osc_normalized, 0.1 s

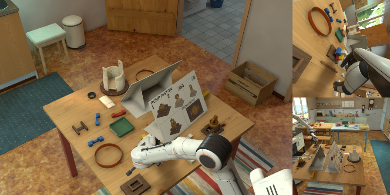R 626 -34 125, -19 -55 -82, 95 -30 -2, 42, tips 21 23 177, 21 111 178, 9 62 106, -14 57 93, -31 55 85. Base. Camera -110 636 1464, 57 -47 -68, -63 -77 0

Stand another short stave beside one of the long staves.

[-0.059, -0.181, -0.006, -0.040, 0.026, -0.104, 0.39, 0.000, 0.000, 0.000, 0.000, 0.000, 0.000, 0.000, 0.000, 0.000, 0.000, 0.000, 0.000, 0.000, 0.000, 0.000, 0.000, 0.000, 0.000]
